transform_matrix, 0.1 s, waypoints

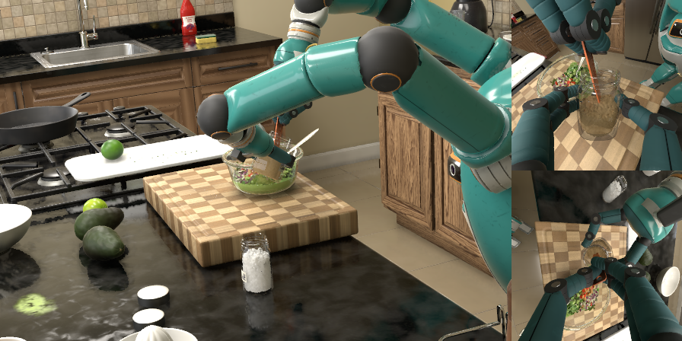R 455 208 227, 16 41 -90, 65 64 41, 0, tips 0 -2 143, 12 0 144, -12 4 145. L 471 238 160, -2 -84 -54, -94 20 -27, 46, tips 0 35 145, 12 -29 146, -12 -28 146. Camera -106 1622 599, 39 -87 -30, -92 -38 -8
right matrix: -0.745 0.648 0.162 0.455 0.648 0.643 0.407 0.208 0.160 0.409 -0.899 0.227; gripper: 0.000; thumb: 0.000 -0.002 0.143; index: 0.012 0.000 0.144; middle: -0.012 0.004 0.145
left matrix: -0.337 -0.941 -0.022 0.471 -0.500 0.199 -0.843 0.238 0.798 -0.272 -0.538 0.160; gripper: 0.046; thumb: 0.000 0.035 0.145; index: 0.012 -0.029 0.146; middle: -0.012 -0.028 0.146

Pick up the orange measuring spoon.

right matrix: -0.600 0.758 0.257 0.449 0.779 0.479 0.406 0.205 0.184 0.444 -0.877 0.227; thumb: 0.000 0.023 0.125; index: 0.012 -0.018 0.133; middle: -0.012 -0.020 0.132
left matrix: -0.334 -0.943 -0.013 0.471 -0.497 0.188 -0.847 0.238 0.801 -0.276 -0.531 0.161; gripper: 0.032; thumb: 0.000 0.000 0.132; index: 0.012 0.000 0.136; middle: -0.012 0.001 0.136
